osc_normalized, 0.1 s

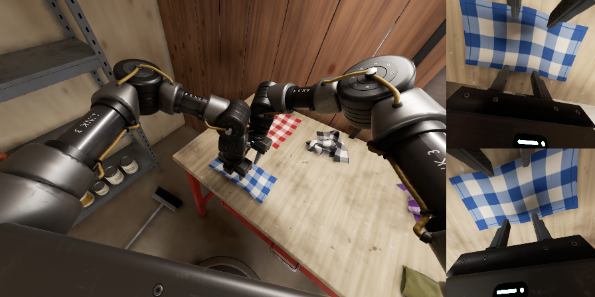R 558 -20 880, -12 7 -99, 49 87 0, 46. L 472 29 880, 12 -7 -99, -50 -87 0, 46. Base. Camera 125 14 1445, 63 12 -77, 18 -98 0

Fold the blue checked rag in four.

[0.000, 0.000, -0.010, 0.000, 0.000, 0.000, 0.17, -0.001, 0.000, -0.012, -0.001, 0.000, 0.015, 0.17, 0.000, 0.000, 0.000]
